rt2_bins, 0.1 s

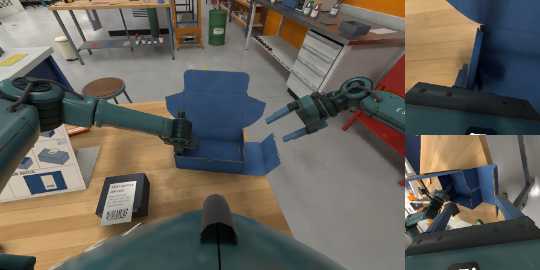R 504 -218 151, 2 70 -71, -2 -71 -70, 100. L 522 121 23, 47 15 -87, -4 -98 -20, 23. Base. Head 4 47. Camera 106 5 531, 68 5 -73, 7 -100 0

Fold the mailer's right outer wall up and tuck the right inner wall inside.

0 127 130 111 128 128 128 23 128 128 128 128 128 128 204 128 128 128 128 128
